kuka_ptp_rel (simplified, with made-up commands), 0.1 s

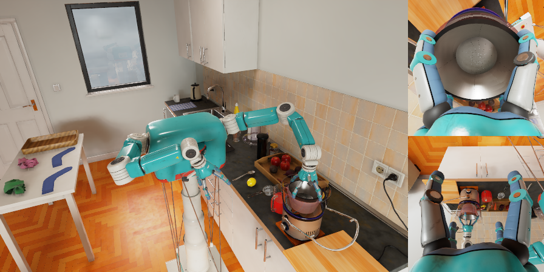R joints 90 39 -58 96 103 -80 -57, 433 -6 394, 1 43 -90, -70 65 31, 126, tips 0 -73 123, 72 0 123, 0 72 123, -72 0 123. L joints 97 74 -110 82 -67 70 -61, 503 441 256, 0 -1 -100, 18 -98 1, 126, tips 0 82 117, 81 0 118, 0 -82 117, -84 0 116. Torso joints 612. Base. Camera 1272 -329 1046, -85 30 -43, 35 93 -6

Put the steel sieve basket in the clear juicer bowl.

L: SET_thumb({thumb_x 0.0, thumb_y 1.2, thumb_z -1.4})
L: SET_index({index_x 2.4, index_y 0.0, index_z -1.4})
L: SET_middle({middle_x 0.0, middle_y -2.2, middle_z -1.4})
L: SET_ring({ring_x -1.1, ring_y 0.0, ring_z -1.4})
